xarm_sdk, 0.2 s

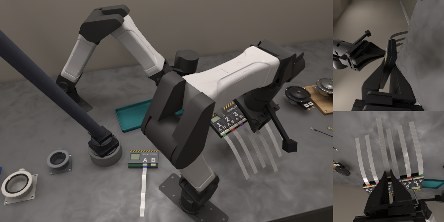R 280 -332 147, 26 21 -94, -93 32 -19, 11. L 259 -227 136, -4 -100 -6, 20 5 -98, 19. Camera -213 -459 675, 51 48 -72, 68 -73 0
right.set_servo_cartesian([280.2, -332.3, 147.0, -168.8, 16.4, -106.1])
right.set_gripper_position(121)
left.set_servo_cartesian([258.9, -227.4, 135.6, -93.7, 11.6, 177.1])
left.set_gripper_position(212)

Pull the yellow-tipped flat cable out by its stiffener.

right.set_servo_cartesian([277.7, -342.3, 146.5, -168.7, 13.3, -107.1])
right.set_gripper_position(91)
left.set_servo_cartesian([274.0, -223.5, 135.5, -93.7, 11.7, 179.5])
left.set_gripper_position(98)
